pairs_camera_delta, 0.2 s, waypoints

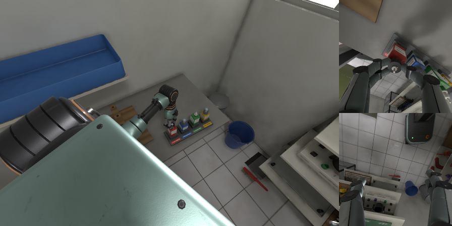R 517 358 368, 0 57 82, -77 -53 37, 126, tips 0 -75 146, 12 74 147, -12 74 147. L 16 65 839, 9 66 75, 52 -67 53, 20, tips 0 19 145, 12 -18 146, -12 -18 145. Base. Head 40 55. Camera 875, 0 -57 -82

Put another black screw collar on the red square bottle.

R: position x=+0 y=+0 z=+0 index index_x=+0 index_y=+0 index_z=+0 middle middle_x=+0 middle_y=+0 middle_z=+0 | L: position x=+0 y=+0 z=+1 rotation rx=+0.0 ry=+0.2 rz=+0.4 grip=-15 thumb thumb_x=+0 thumb_y=-4 thumb_z=-1 index index_x=+0 index_y=+3 index_z=-1 middle middle_x=+0 middle_y=+3 middle_z=-1 | base forward=+0 left=+0 turn_left=+0.0 | head pan=-0.1 tilt=+0.0
